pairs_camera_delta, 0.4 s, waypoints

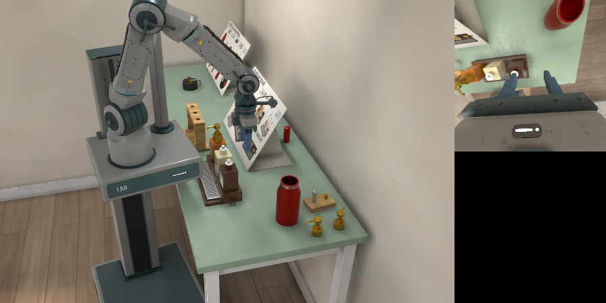R 60 -28 1527, 1 83 55, 20 54 -82, 56. Base. Camera 1077, -1 -84 -55

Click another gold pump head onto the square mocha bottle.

position x=+0 y=+0 z=+0 rotation rx=+0.0 ry=+0.1 rz=+0.0 | base forward=+63 left=+0 turn_left=-0.8
